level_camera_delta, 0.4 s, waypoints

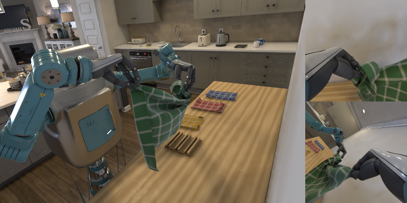R -77 188 535, 60 78 20, 53 -57 62, 0, tips 14 38 125, 20 48 125, 3 47 125. L 95 288 718, -17 68 -72, -89 21 40, 1, tips 12 -36 125, 21 -51 126, 3 -51 127. Base. Camera 1616, -5 43 90, 99 11 0

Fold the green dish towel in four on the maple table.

R485477521486469490500t503525490i500485493m501494497 L473524494489497516499t505473489i499515494m502511494 B500500500
